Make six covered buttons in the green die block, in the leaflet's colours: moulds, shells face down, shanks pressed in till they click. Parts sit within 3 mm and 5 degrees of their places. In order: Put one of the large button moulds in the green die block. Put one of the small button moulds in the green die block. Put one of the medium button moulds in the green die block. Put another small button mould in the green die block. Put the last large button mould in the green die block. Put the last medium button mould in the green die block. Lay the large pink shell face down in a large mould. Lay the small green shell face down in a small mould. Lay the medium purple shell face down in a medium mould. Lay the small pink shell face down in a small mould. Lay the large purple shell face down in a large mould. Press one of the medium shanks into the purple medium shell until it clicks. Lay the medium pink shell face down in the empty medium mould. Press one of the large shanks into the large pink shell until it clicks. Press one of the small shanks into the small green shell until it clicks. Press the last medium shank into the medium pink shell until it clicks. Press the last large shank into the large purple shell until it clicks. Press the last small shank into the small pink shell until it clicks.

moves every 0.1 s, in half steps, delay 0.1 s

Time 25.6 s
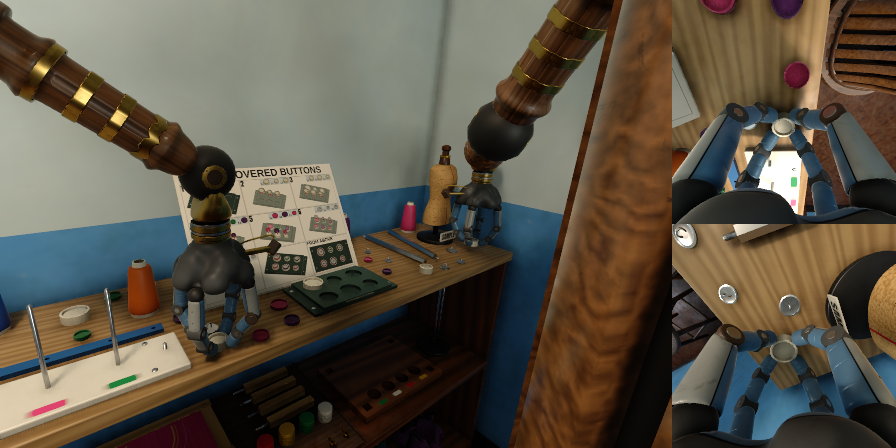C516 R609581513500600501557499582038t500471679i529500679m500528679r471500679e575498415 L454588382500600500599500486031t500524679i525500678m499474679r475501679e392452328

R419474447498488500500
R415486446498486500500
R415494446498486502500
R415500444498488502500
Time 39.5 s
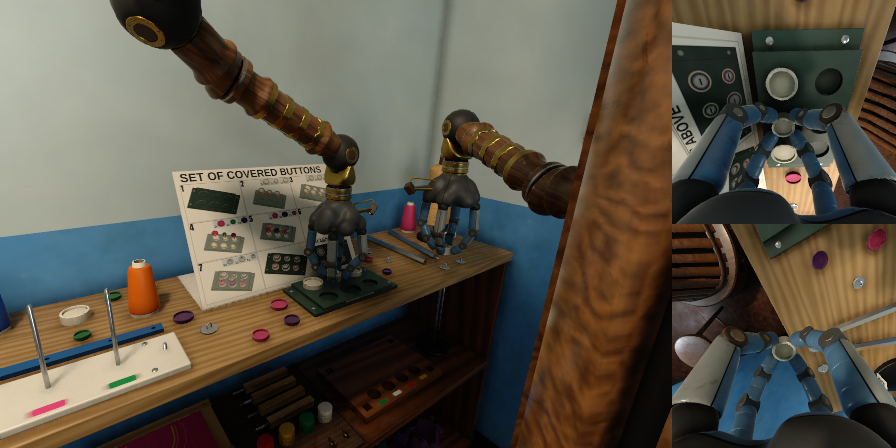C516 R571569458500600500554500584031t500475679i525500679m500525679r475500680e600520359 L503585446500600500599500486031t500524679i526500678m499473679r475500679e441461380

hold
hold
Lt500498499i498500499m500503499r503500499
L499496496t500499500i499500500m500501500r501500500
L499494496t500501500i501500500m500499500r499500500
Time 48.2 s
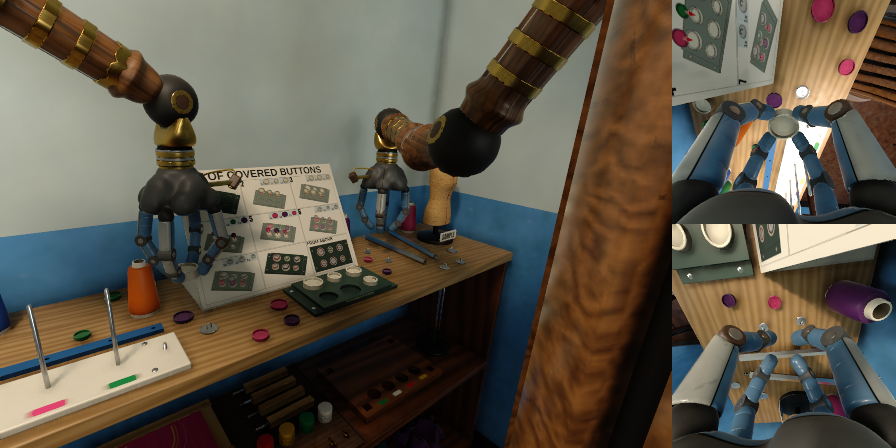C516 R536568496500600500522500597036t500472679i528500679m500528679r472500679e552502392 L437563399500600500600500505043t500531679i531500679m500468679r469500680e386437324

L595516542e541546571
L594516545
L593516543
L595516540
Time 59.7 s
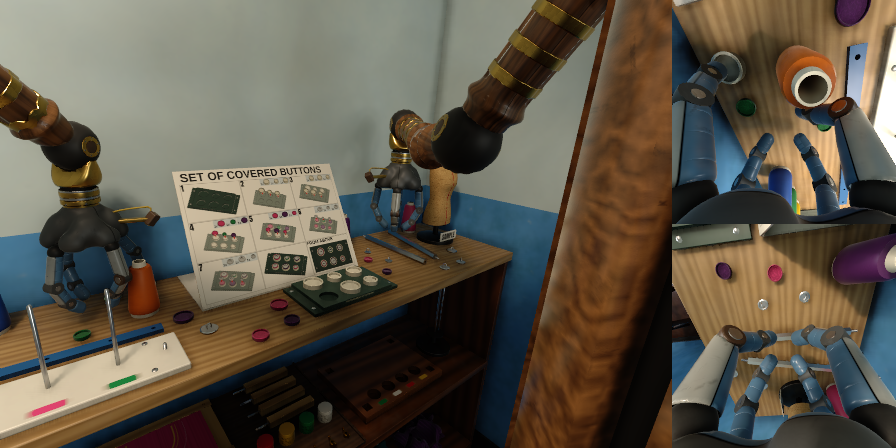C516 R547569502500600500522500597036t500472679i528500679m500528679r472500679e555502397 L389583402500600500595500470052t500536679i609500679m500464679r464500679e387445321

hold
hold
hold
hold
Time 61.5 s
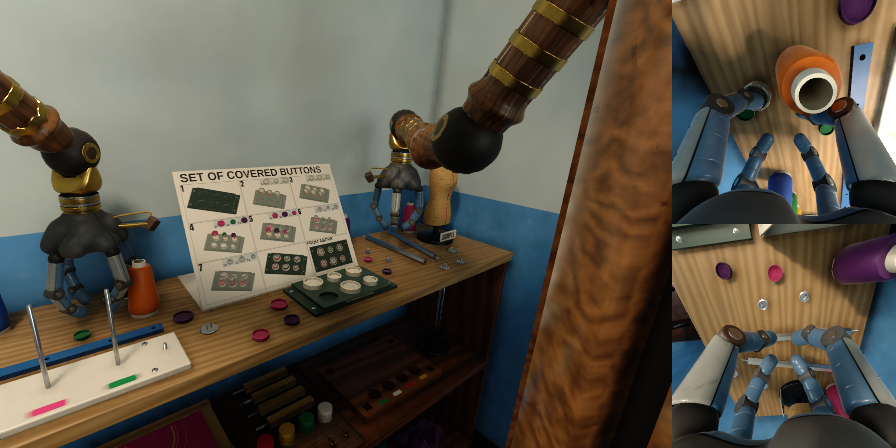C516 R547569502500600500522500597036t500472679i528500679m500528679r472500679e555502397 L389585402500600501595500470052t500536679i552500683m500464679r464500679e388447321

L498498486
L494498471
L490498463
L492496463
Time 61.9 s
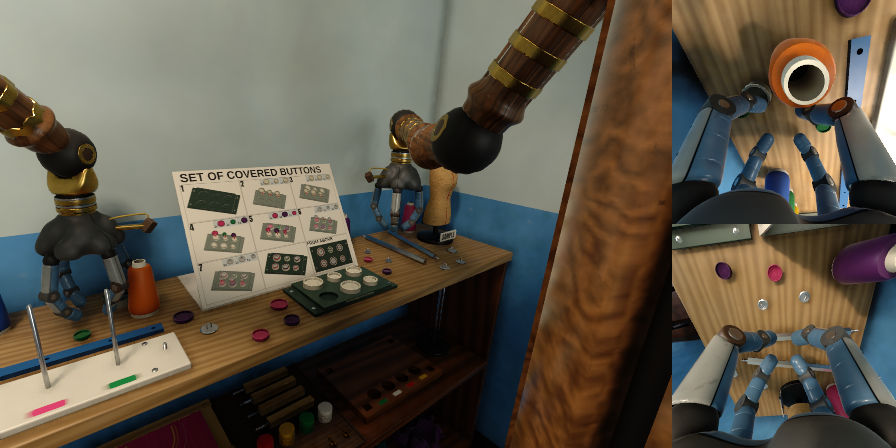C516 R547569502500600500522500597036t500472679i528500679m500528679r472500679e555502397 L388585399500600500595500470052t500536679i547500681m500464679r464500679e387446319

L493496465
L493498465e498504474
L492500463
L492498463
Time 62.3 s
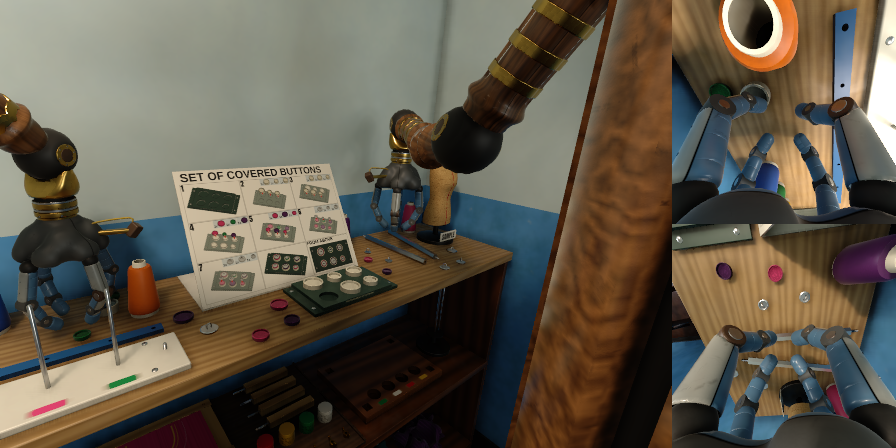C516 R547569502500600500522500597036t500472679i528500679m500528679r472500679e555501397 L385585391500600500595500470052t500536679i546500681m500464679r464500679e385445312

L490498463
L491498465e499510470
L496496476e504520471
L501494492e506520485
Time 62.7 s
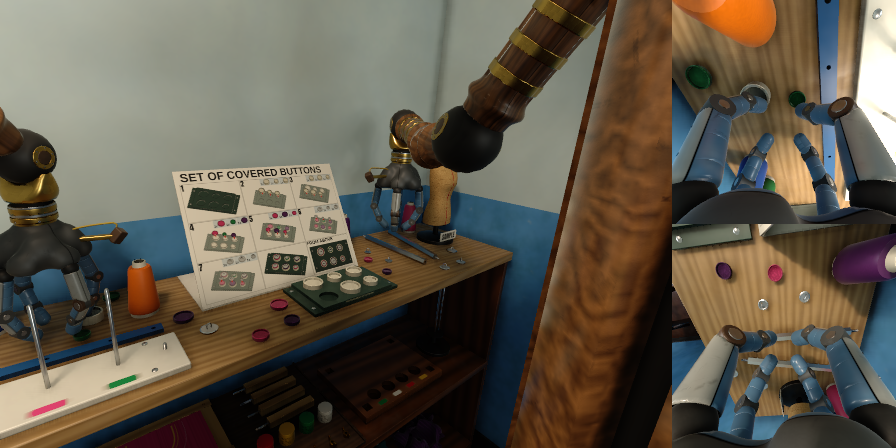C516 R547569502500600500522500597036t500472679i528500679m500528679r472500679e555501398 L383585383500600500595500470052t500536679i546500681m500464679r464500679e384445304

L504490501e504510497
L502486502e500500502
L502486502
hold
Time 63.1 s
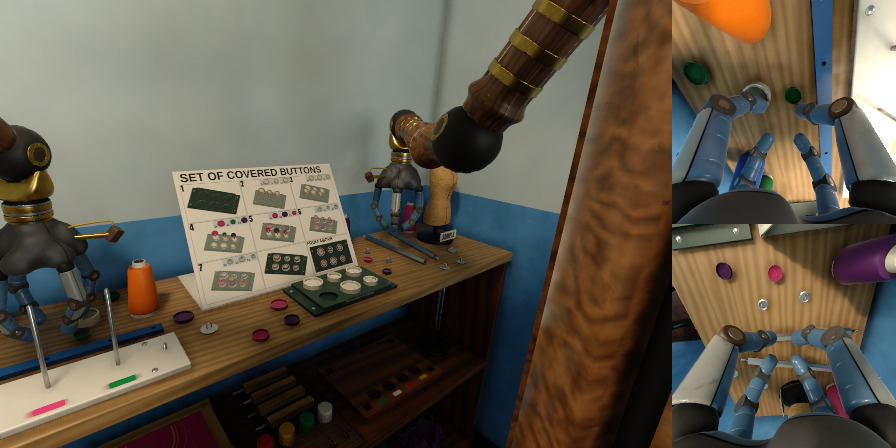C516 R547569502500600500522500597036t500472679i528500679m500528679r472500679e555501398 L383583382500600500595500470052t500536679i546500681m500464679r464500679e385446301

hold
hold
hold
L502494498i491500498
L501486496i490500498
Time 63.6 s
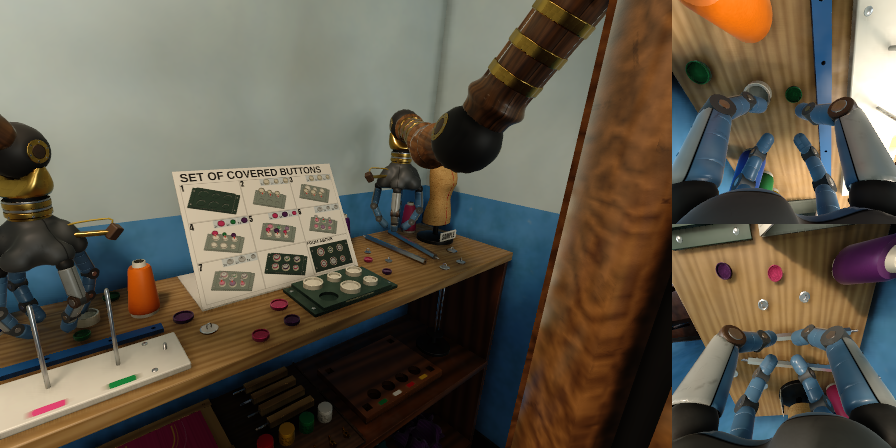C516 R547569502500600500522500597036t500472679i528500679m500528679r472500679e555501398 L383582382500600500595500470052t500536679i546500681m500464679r464500679e384446301

L503474495
L506466501
L512476528i498500500
L519490556
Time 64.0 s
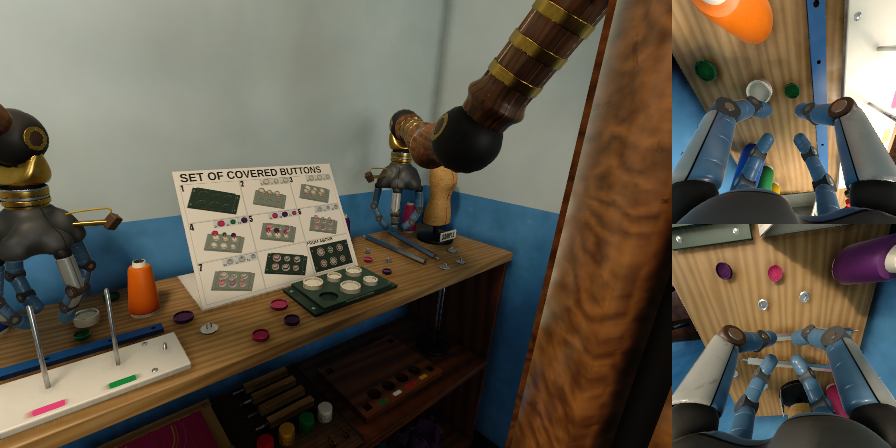C516 R547569502500600500522500597036t500472679i528500679m500528679r472500679e555501398 L383577383500600500595500470052t500536679i537500679m500464679r464500679e383442299

L525498569
L522498563
L516498536
hold
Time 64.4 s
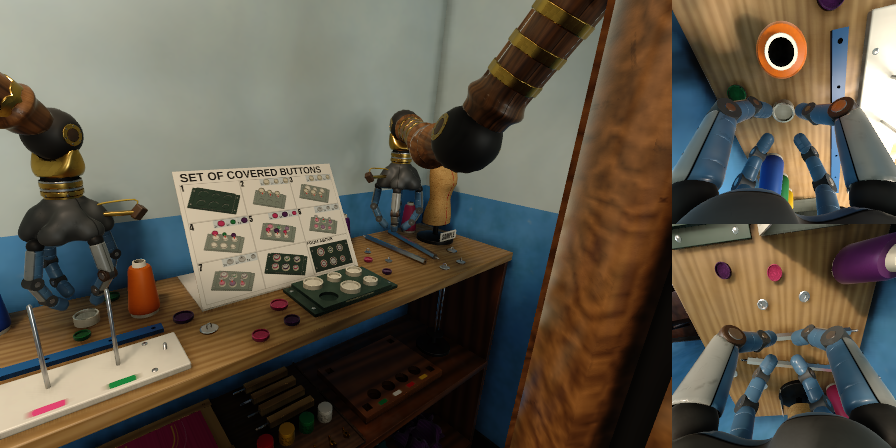C516 R547569502500600500522500597036t500472679i528500679m500528679r472500679e555501398 L387577397500600500595500470051t500536679i536500679m500464679r464500679e385444311

hold
hold
L504498499
hold
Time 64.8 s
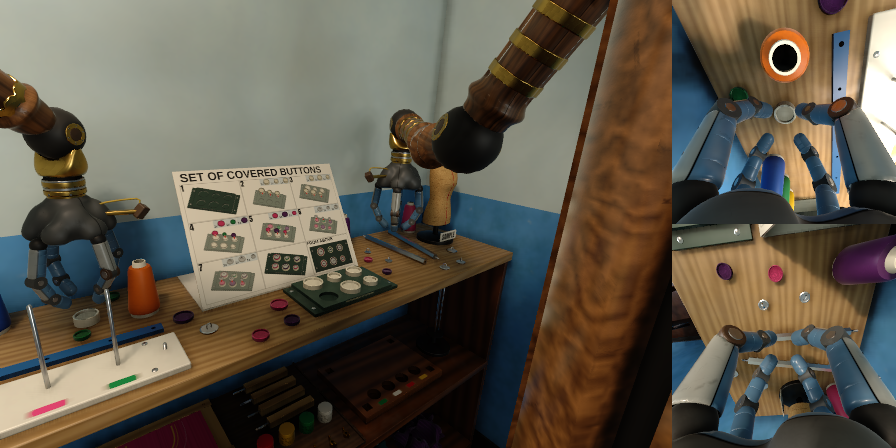C516 R547568502500600500522500597036t500472679i528500679m500528679r472500679e555502397 L387577396500600500595500470051t500536679i536500679m500464679r464500679e385444312

hold
L504500501
hold
hold
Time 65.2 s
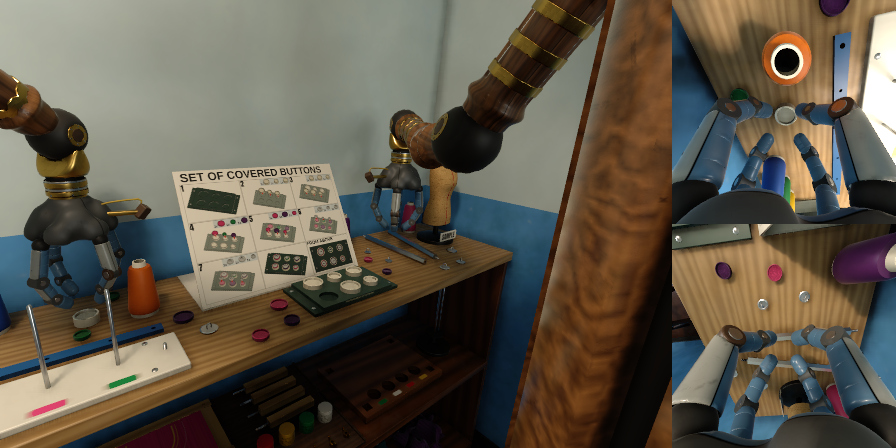C516 R547569502500600500522500597036t500472679i528500679m500528679r472500679e555501398 L388577397500600500595500470051t500536679i536500679m500464679r464500679e385444312

L502496498
hold
L502502498500494500500
L501510496500484500500
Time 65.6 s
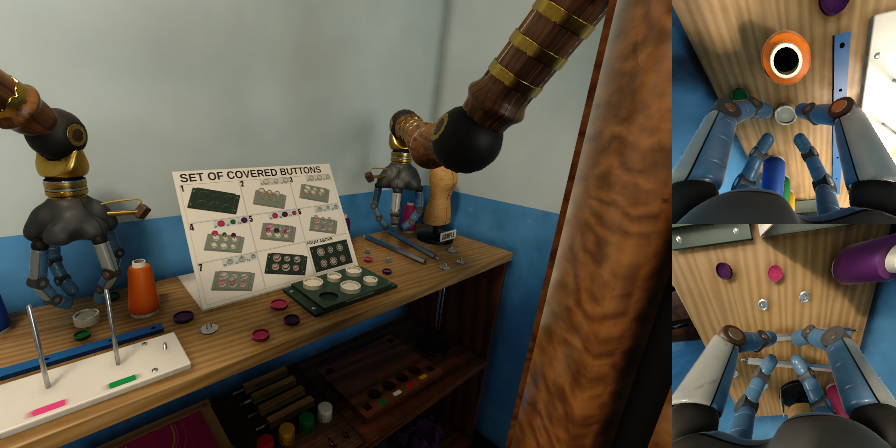C516 R547569502500600500522500597036t500472679i528500679m500528679r472500679e555501397 L388577397500600500595500470051t500536679i536500679m500464679r464500679e385444312

L499516494500476500500e510526499
L499518492500472500500
L499522494500478502500
L501530496
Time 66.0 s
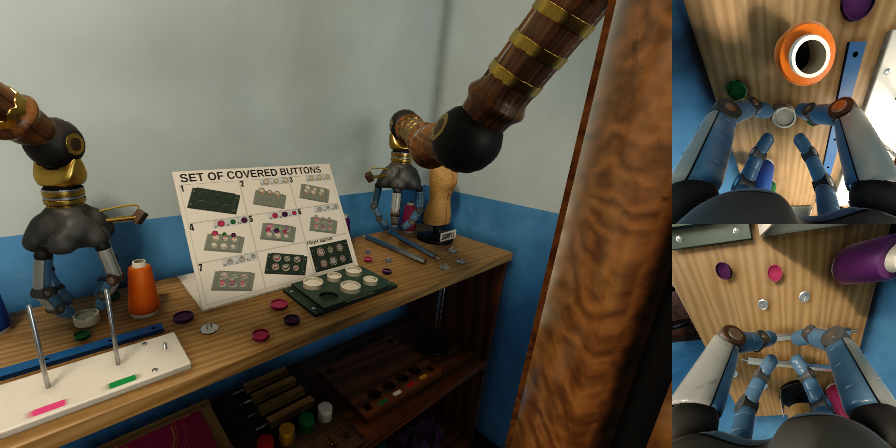C516 R547569502500600500522500597036t500472679i528500679m500528679r472500679e555501397 L387581396500600500599500488051t500536679i536500679m500464679r464500679e387448311

L502528500
L502520500500500500500
L504512499
hold
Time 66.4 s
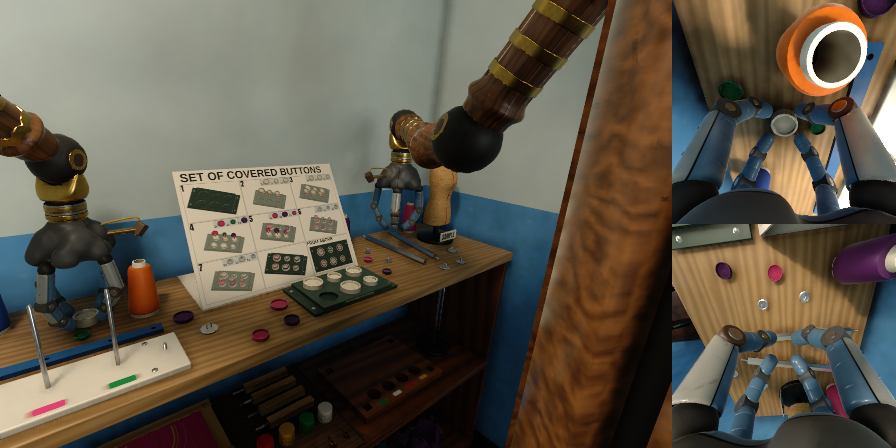C516 R547569502500600500522500597036t500472679i528500679m500528679r472500679e555501397 L387587396500600500600500490051t500536679i536500679m500464679r464500679e388452313

hold
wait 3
L502496498
hold
L502496498
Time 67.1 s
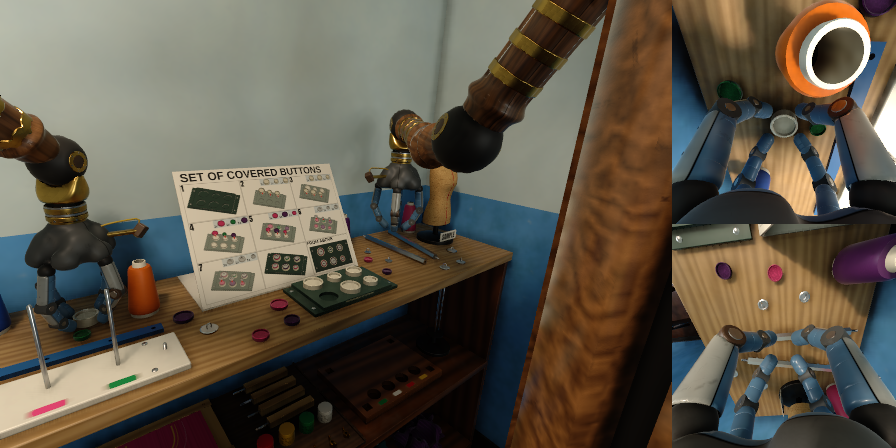C516 R547569502500600500522500597036t500472679i528500679m500528679r472500679e555501397 L387588395500600500599500490051t500536679i536500679m500464679r464500679e389452313

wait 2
L502500500t500497500i497500500m500503500r502500500
Lt500494500i495500500m500505500r505500500
Li495500500m500505500
Lt500494500i495500500m500506500r505500500
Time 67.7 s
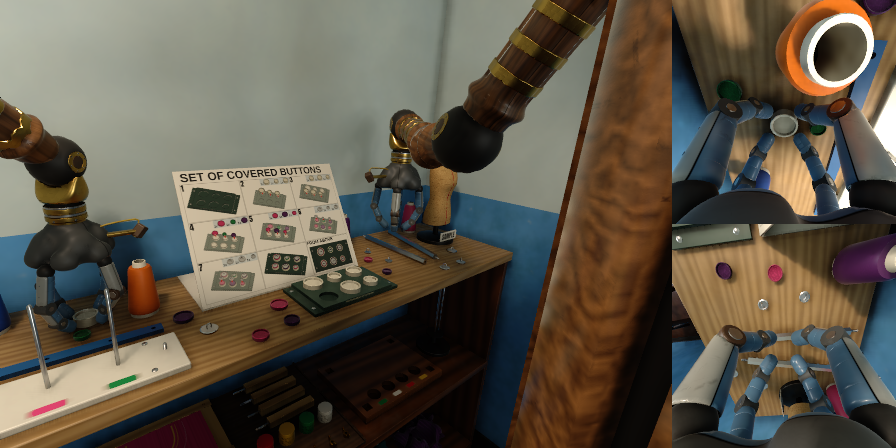C516 R547569502500600500522500597036t500472679i528500679m500528679r472500679e555501397 L386588395500600500599500490047t500533679i534500679m500466679r466500679e389453313

Lt500494500i495500500m500506500r505500500
Lt500494500i495500500m500506500r505500500
Lt500499499i499500499m500501499r505500500
Lt500496498i497500498m500504498r502500499
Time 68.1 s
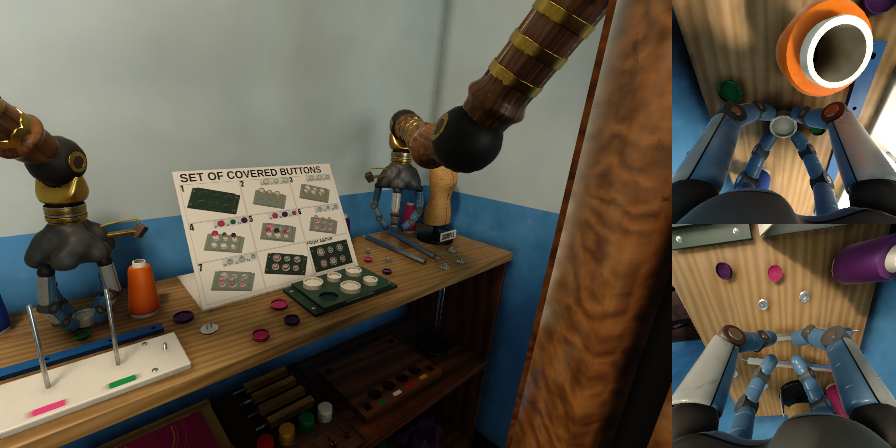C516 R547569502500600500522500597036t500472679i528500679m500528679r472500679e555501397 L386588395500600500599500490037t500528680i530500680m500470680r471500679e389452313

L502498498t500495498i495500498m500507497r504500498
L504486497t500495498i494500498r503500498
L506474497
L512460486i495500498
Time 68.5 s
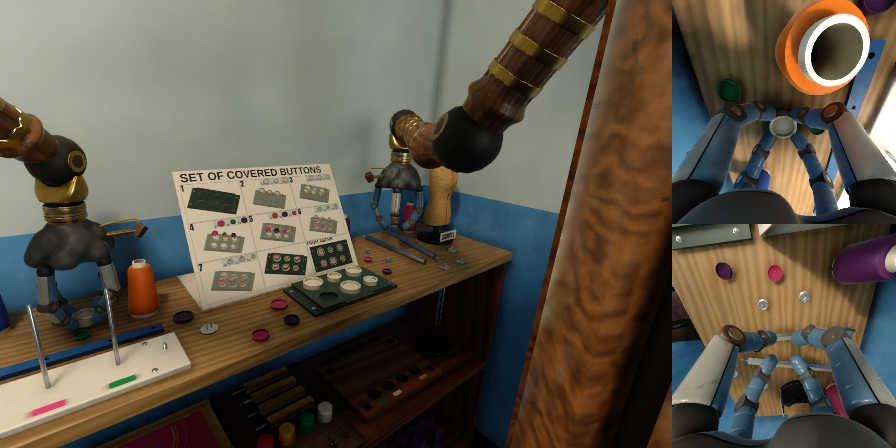C516 R547569502500600500522500597036t500472679i528500679m500528679r472500679e555501397 L387587395500600500599500490037t500527680i529500679m500471680r472500679e388452312

L524450472
L537436462e482464458
L552428458
L567432462
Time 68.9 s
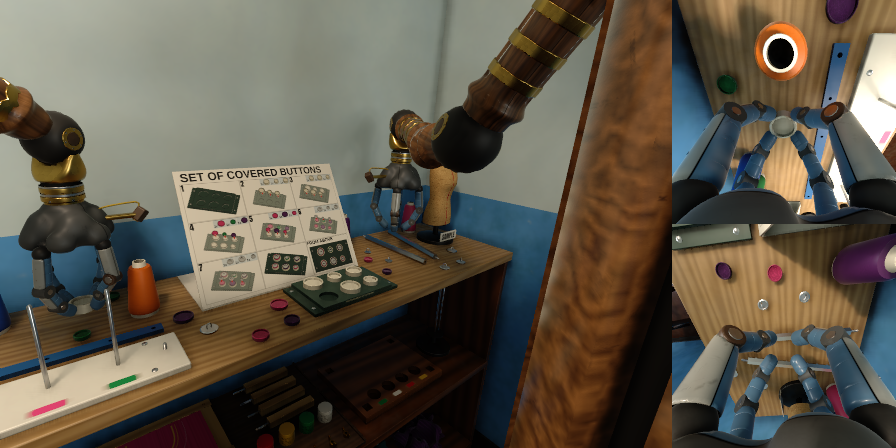C516 R547569502500600500522500597036t500472679i528500679m500528679r472500679e555501397 L391576390499600501599501490037t500527679i529500679m500471680r472500679e384444305

L583442473
L595462498
L602480519e506514538
L604494533e514534554
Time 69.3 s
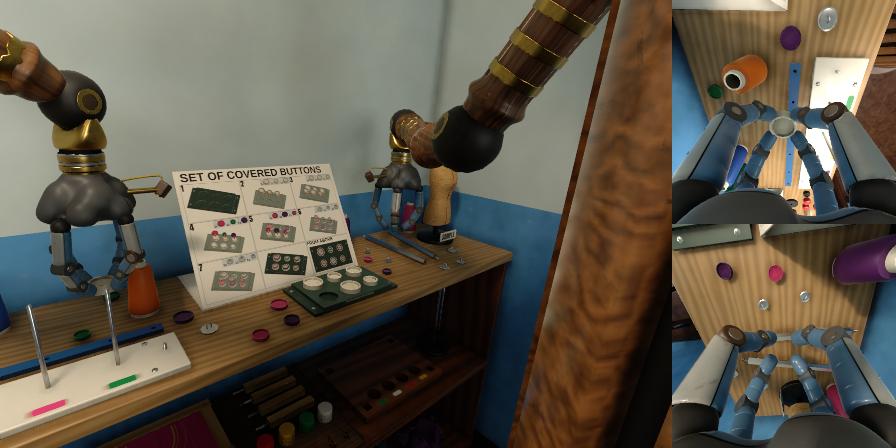C516 R547569502500600500522500597036t500472679i528500679m500528679r472500679e555501398 L408564385499600501599501490037t500527679i529500679m500471680r472500679e382437300

L601504541
L598508544
L598510544
L600512544e533544574
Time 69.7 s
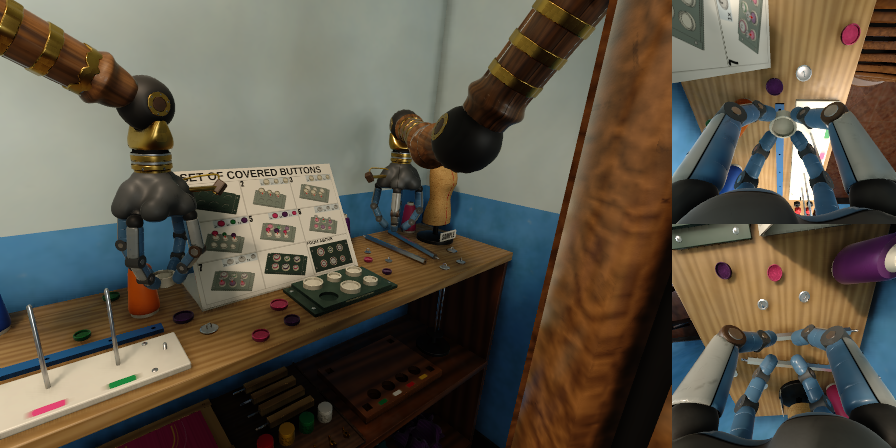C516 R547569502500600500522500597036t500472679i528500679m500528679r472500679e555501398 L430564394500600500600500490037t500527679i529500679m500471680r472500679e385444313

L600514544e537546571
L597514542e541542573
L597514542e545540572
L597514540
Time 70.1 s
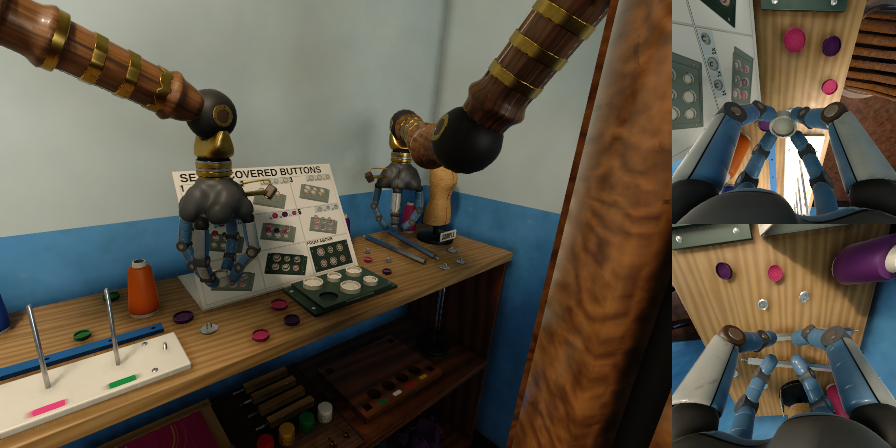C516 R547569502500600500522500597036t500472679i528500679m500528679r472500679e555502397 L451568403500600500600500490036t500527679i529500679m500471680r472500679e393453329

L597516542
L597516540m501507497r504499498
L599516540e562538565
L599516538e568540561
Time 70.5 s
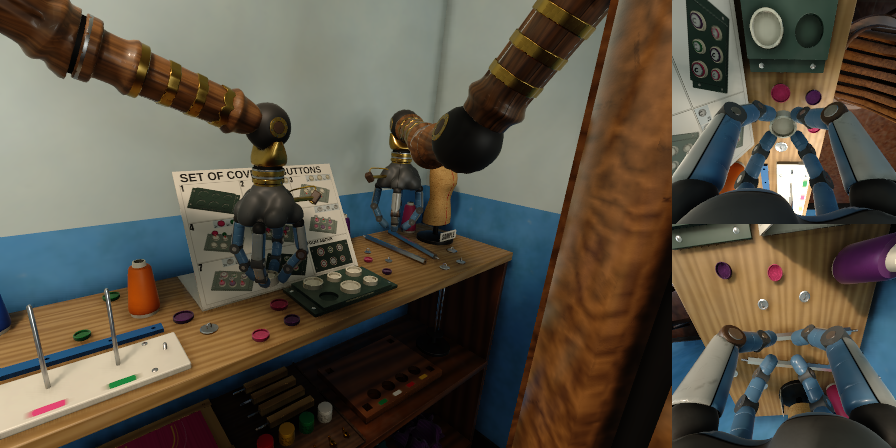C516 R547569502500600500522500597036t500472679i528500679m500528679r472500679e555501397 L473572413500600499600500490036t500527679i529500679m500471680r472500679e405461345

L596518536
L591518537
L582518532
L549522517
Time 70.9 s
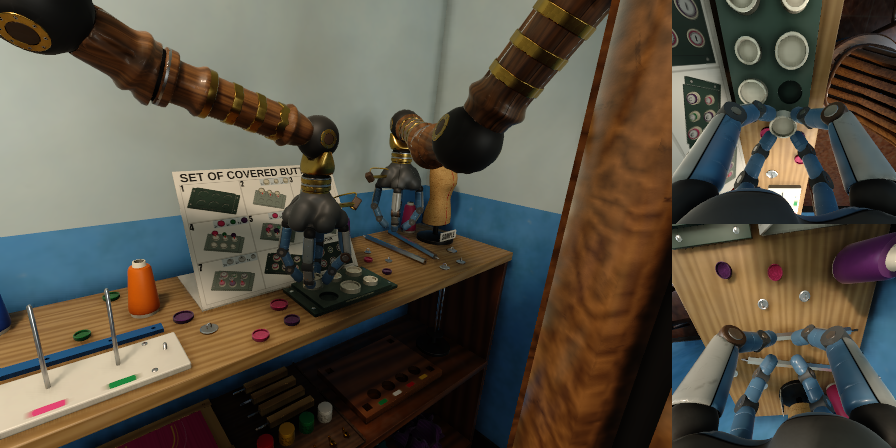C516 R547569502500600500522500597036t500472679i528500679m500528679r472500679e555502397 L494576422500600499600500490036t500527679i529500679m500471680r472500679e420468359

L515526504
L498522498
L497512496
L497504496
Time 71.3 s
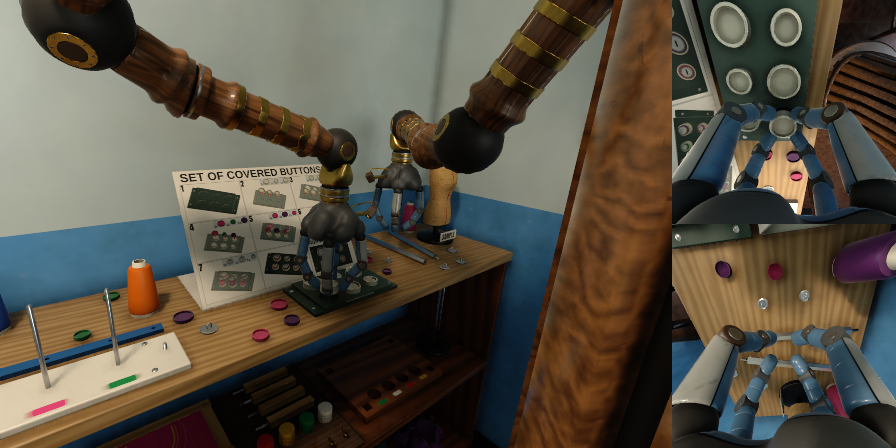C516 R547569502500600500522500597036t500472679i528500679m500528679r472500679e555502397 L501581424500600500599500490036t500527679i529500679m500471680r472500679e427471363

hold
hold
hold
hold
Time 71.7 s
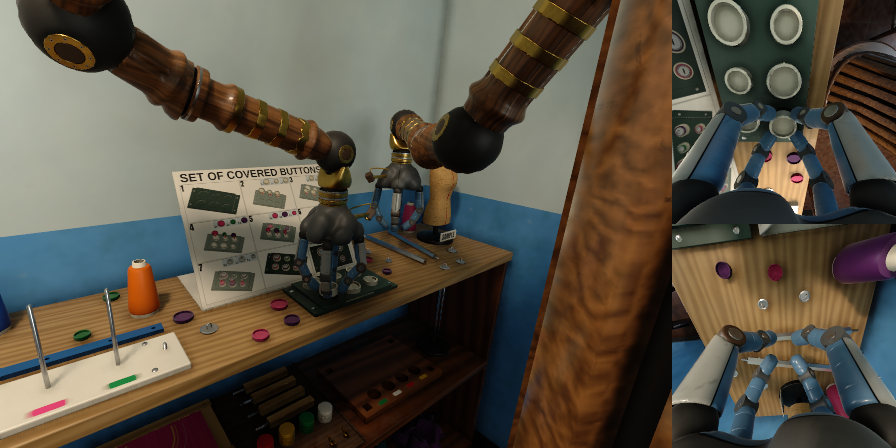C516 R547569502500600500522500597036t500472679i528500679m500528679r472500679e555502397 L500582424500600500599500490036t500527679i529500679m500471680r472500679e427471362

hold
L500500498
L497500496
hold
hold
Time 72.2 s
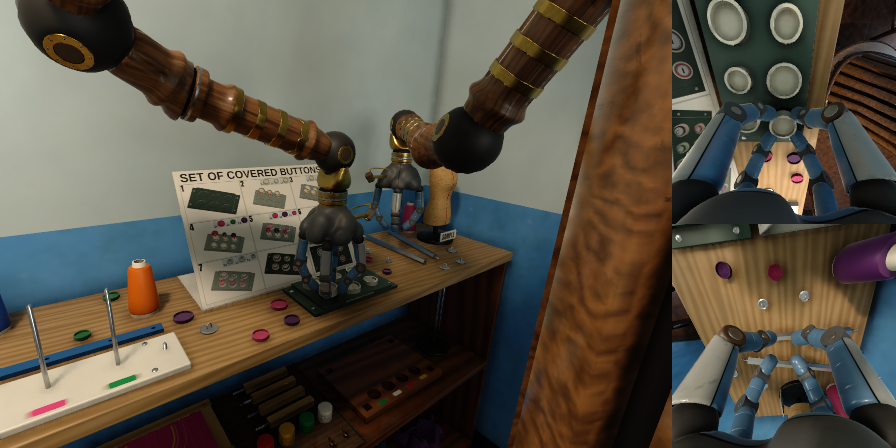C516 R547569502500600500522500597036t500472679i528500679m500528679r472500679e555502397 L500582424500600500599500490036t500527679i529500679m500471680r472500679e427471362

hold
L502502498
L504504497
L504506497
L502506498
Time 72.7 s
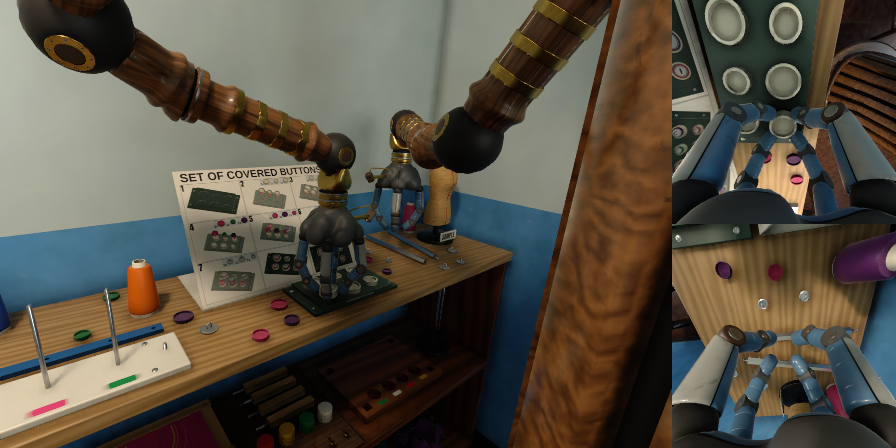C516 R547569502500600500522500597036t500472679i528500679m500528679r472500679e555502397 L501583424500600500599500490036t500527679i529500679m500471680r472500679e427472362

L500506498
L500504498
hold
L502500498
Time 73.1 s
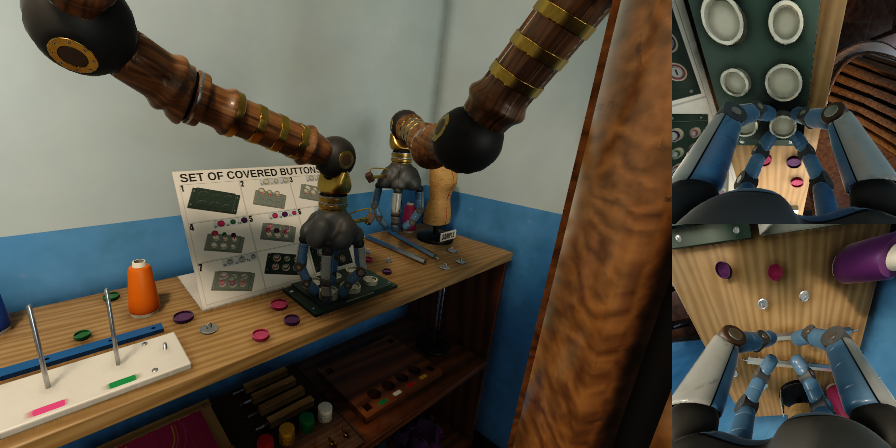C516 R547569502500600500522500597036t500472679i528500679m500528679r472500679e555502397 L501585424500600500599500490036t500527679i529500679m500471680r472500679e428472362

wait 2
R524468509 L500498498t500498499i498500499m500504498r502500499
R546438521 Lt500501500i499500500m500501500r501500500
R550428525 L500496498i501500500m500499500r499500500
R546438521 L502494498t500502500i502500500m500498500r498500500e502504498
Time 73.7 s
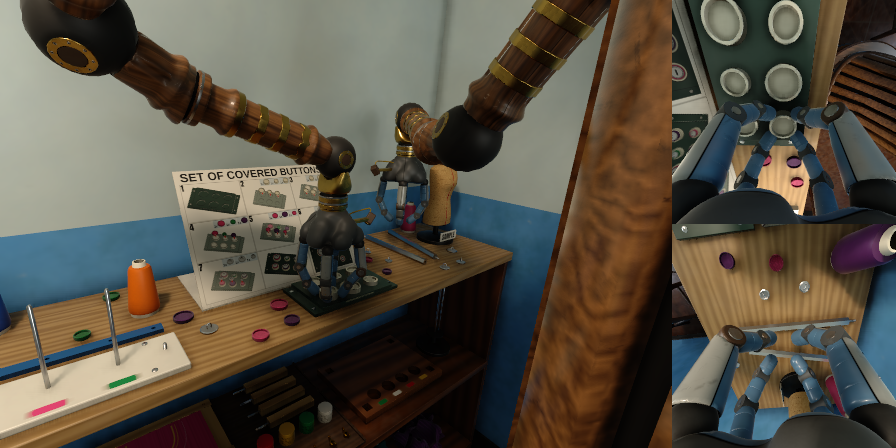C516 R552562505500600500522500598036t500472679i528500679m500528679r472500679e555501400 L501585424500600500599500490037t500528680i530500679m500470680r472500679e428472362

R528462512 L500484498t500502500i502500500m500497500r497500500e498500498
R509486503 L495474495t500503500i503500500m500497500r497500500e490492500
L468466489t500506500i504500500m500496500r495500500e468482487
L438464479t500504499m500498499r497500500e449474469
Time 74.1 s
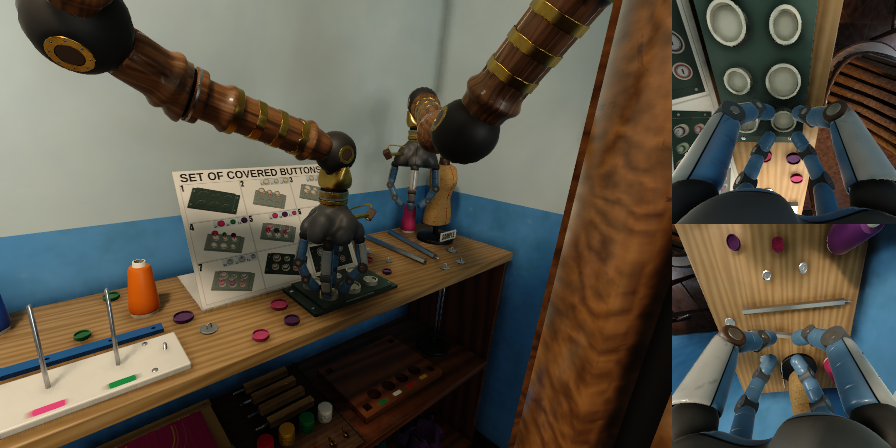C516 R558554508499600500522500597036t500472679i528500679m500528679r472500679e556498404 L500581424500600500599500490043t500530680i532500679m500468680r469500679e426472362

L419470474i501500499e441472458
L413476473r499500500e443474456
L419482472
L428486478
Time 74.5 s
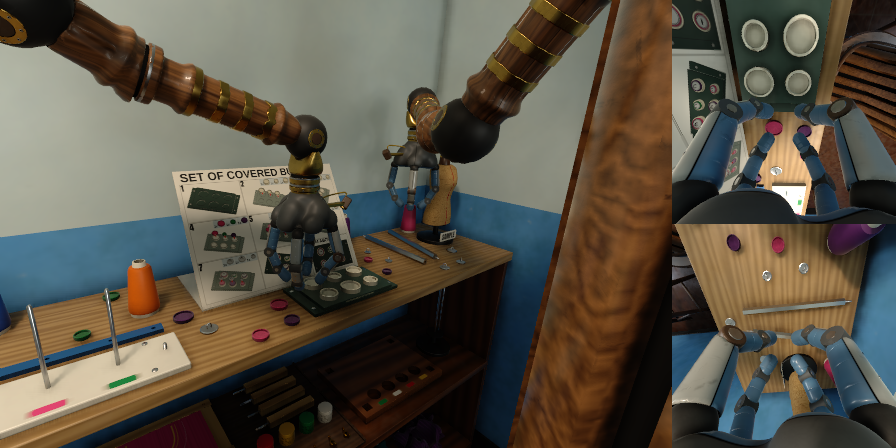C516 R558554508500600500522500597036t500472679i528500679m500528679r472500679e556498404 L484575419500600501599500490049t500534679i534500679m500466679r466500679e413466352

L459492486
L487496496
hold
hold
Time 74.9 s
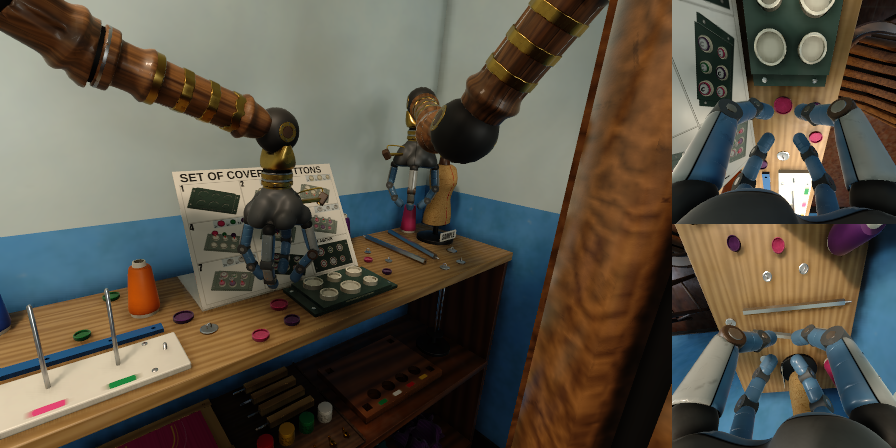C516 R558554508500600500522500597036t500472679i528500679m500528679r472500679e556498404 L474573416500600500599500490049t500534679i534500678m500466679r466500679e407462347

R502498498
hold
R499496496
R499496494
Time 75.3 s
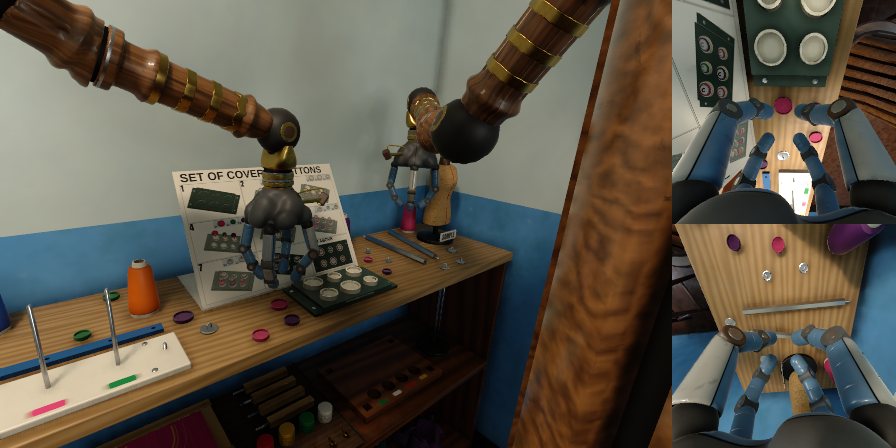C516 R558554508500600500522500597036t500472679i528500679m500528679r472500679e556498404 L474573416500600500599500490049t500534679i534500678m500466679r466500679e407462347

hold
hold
hold
L502544500
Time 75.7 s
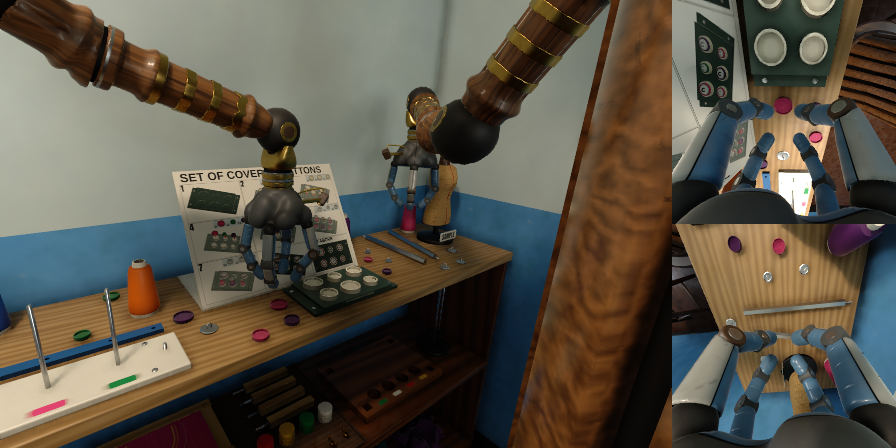C516 R558553507500600500522500597036t500472679i528500679m500528679r472500679e556498404 L474573416500600500599500490049t500534679i534500678m500466679r466500679e407462347

L502584502e535544505
L502572502e531540503
L500540500
L502520498
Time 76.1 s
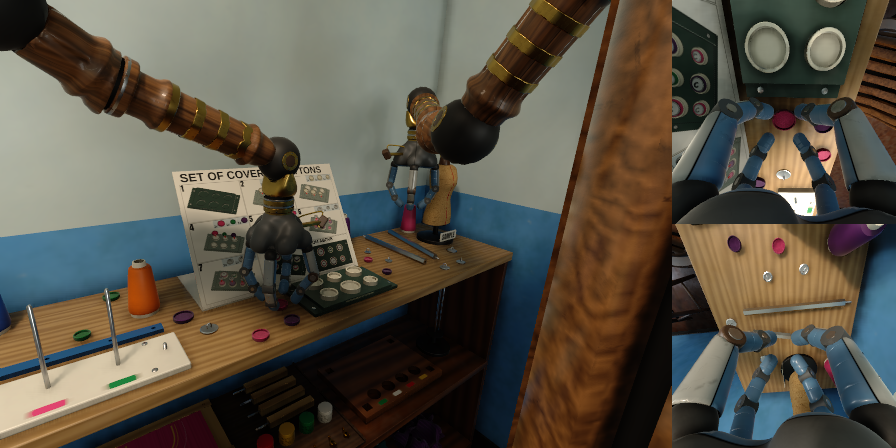C516 R558554508500600500522500597036t500472679i528500679m500528679r472500679e556498404 L474587417500600500600500490049t500534679i534500678m500466679r466500679e412469348

L501512496
hold
hold
Lm499500500
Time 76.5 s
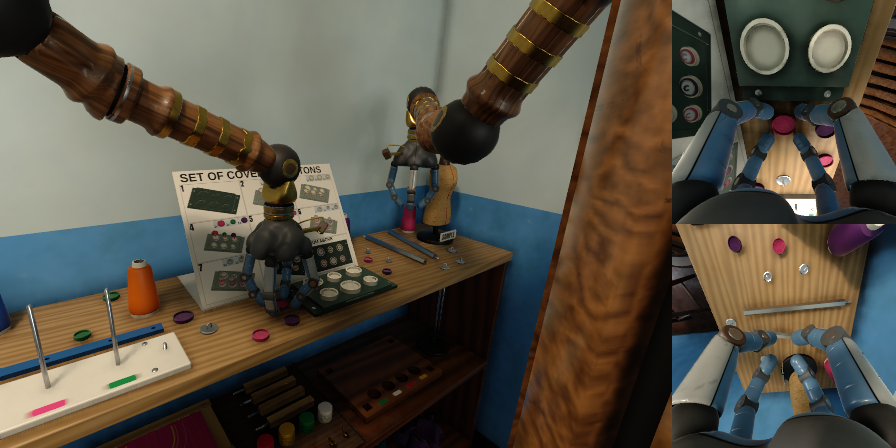C516 R558553507500600500522500597036t500472679i528500679m500528679r472500679e556499404 L474589417500600500599500490048t500534679i534500678m500466679r466500679e413470348

hold
Lt500498500i498500500m499502500r502500500
Lt500496500i496500500m500505500r505500500
hold
Lt500496500i496500500m500505500r505500500
Lt500496500i496500500m500505500r505500500
Lt500496500i496500500m500505500r505500500
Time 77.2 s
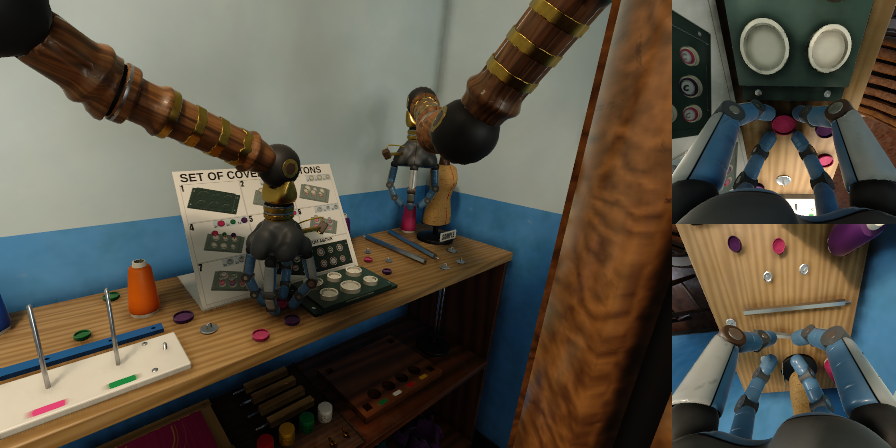C516 R558553507500600500522500597036t500472679i528500679m500528679r472500679e556499404 L474589417500600500599500490040t500530679i530500679m500470679r470500679e413470348

Lt500496500i496500500m500505500r505500500
Lt500499499i499500499m500501499r501500499
Lt500498499i496500498m500504498r504500498
hold
Lt500498499
hold
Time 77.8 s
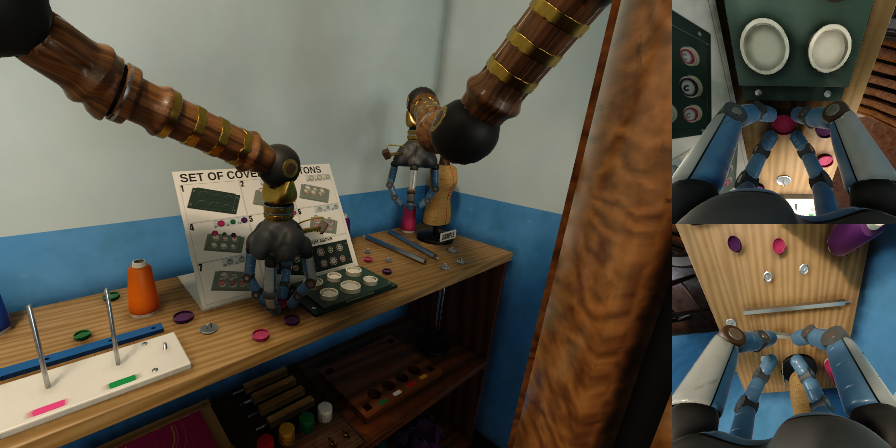C516 R558553508500600500522500597036t500472679i528500679m500528679r472500679e556499404 L474589417500600500599500490034t500527679i528500679m500473679r473500679e413470348

hold
L500490498
L502476502
L512466514
L527460528
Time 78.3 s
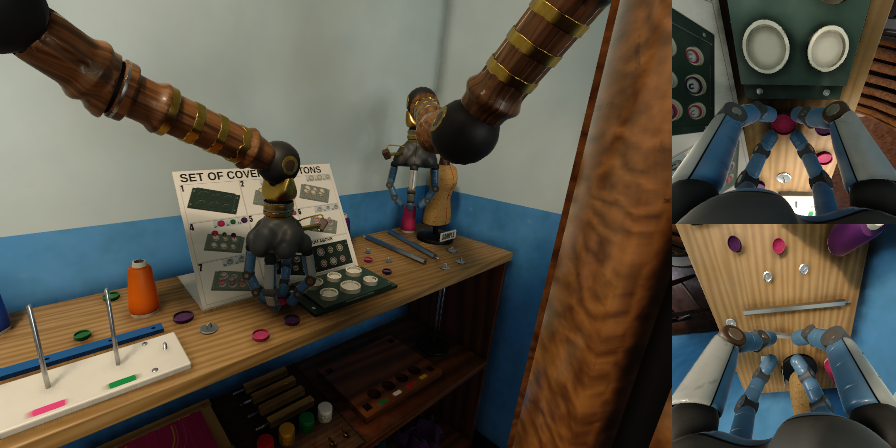C516 R558553508500600500522500597036t500472679i528500679m500528679r472500679e556499404 L474587417500600500599500490034t500528679i528500679m500473679r473500679e412469348

L543458546
L556460562e546494562
L561472570e556498566
L558486564e560500562
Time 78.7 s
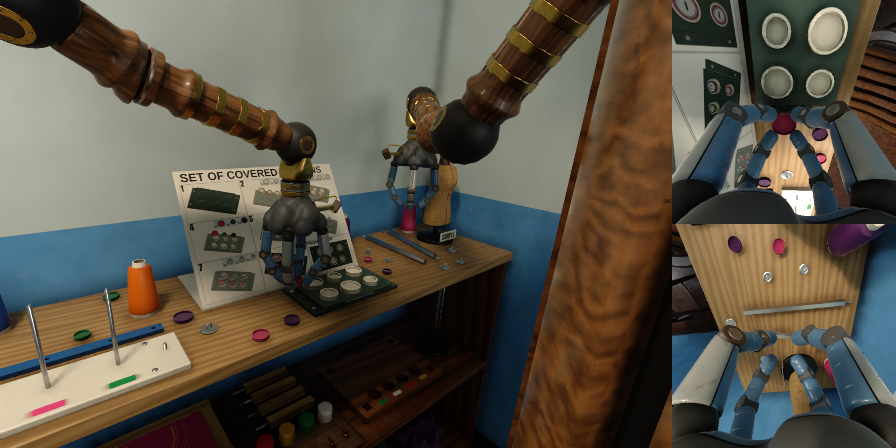C516 R558553507500600500522500597036t500472679i528500679m500528679r472500679e556498404 L483578427500600500599500490034t500528679i528500679m500473679r473500679e418466357

L536504537e542506536
L511520508e522514509
L497522496
L497514494
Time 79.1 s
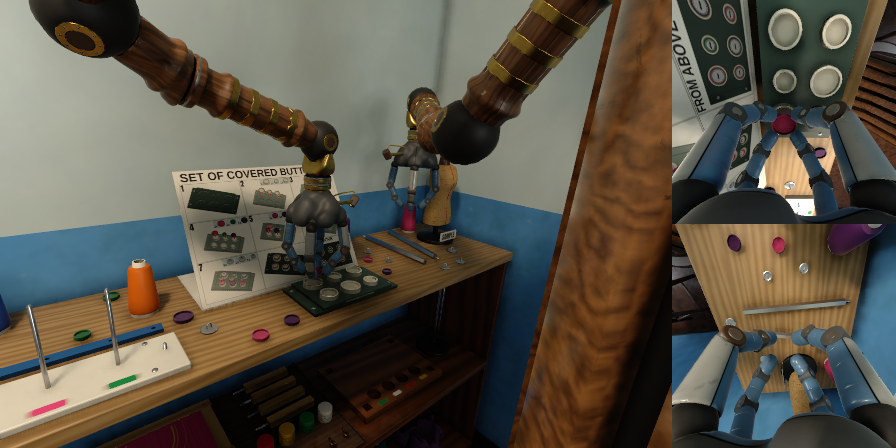C516 R558554508500600500522500597036t500472679i528500679m500528679r472500679e556499404 L491579437500600499599500490034t500528679i528500679m500473679r474500679e427467366

hold
hold
hold
L498504498
